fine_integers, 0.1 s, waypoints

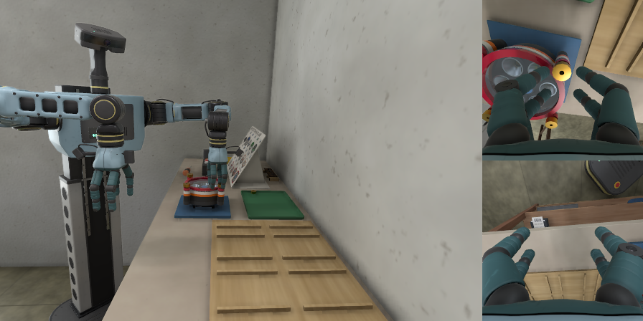R 501 -164 162, 2 0 -100, -66 75 -1, 87, tips 19 -52 131, 19 52 131, -19 52 131, -19 -52 131. L 501 198 125, 0 0 -100, 83 -56 0, 35, tips 19 26 131, 19 -25 131, -19 -25 131, -19 25 131. Base. Camera 1146 -446 422, -62 75 -23, 76 65 5
50099,-16351,16225,-11021,29246,-18,8739,1868,-5196,13113,1857,5162,13129,-1857,5161,13138,-1857,-5183,13144,50076,19799,12460,-27744,-14673,34,3467,1900,2570,13088,1857,-2517,13093,-1857,-2507,13072,-1857,2472,13063,0,0,0

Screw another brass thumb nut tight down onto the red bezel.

50129,-16318,16158,-10988,29368,15,8704,1868,-5198,13142,1857,5179,13131,-1857,5190,13140,-1857,-5193,13157,52049,19643,12460,-15746,-27164,26,3479,1901,2634,13084,1857,-2509,13084,-1857,-2379,13043,-1857,2450,13062,2,17,2
